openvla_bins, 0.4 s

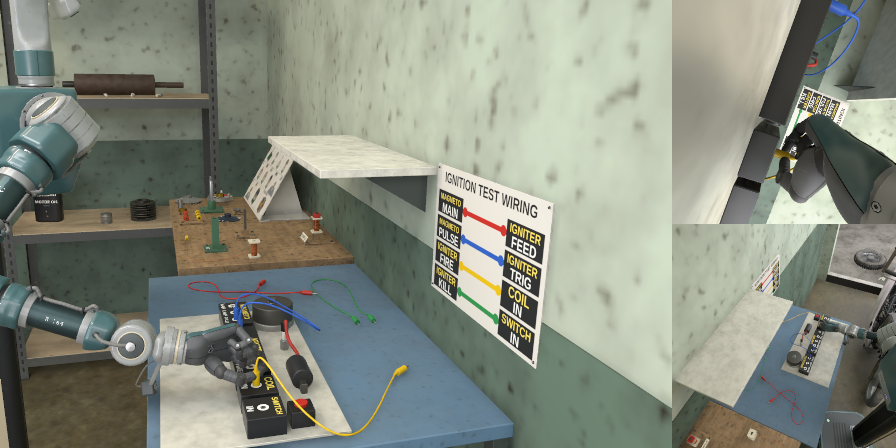R -129 262 1074, 82 42 -38, 52 -30 80, 0, tips 16 37 106, 18 57 108, 6 45 63, -10 43 56, -22 42 51. Base. Camera 584, 2 -97 -25

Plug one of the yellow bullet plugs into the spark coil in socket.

128 134 129 128 128 128 0 128 128 128 128 128 128 128 128 128 128 128 128 128 128 128 128 128 128
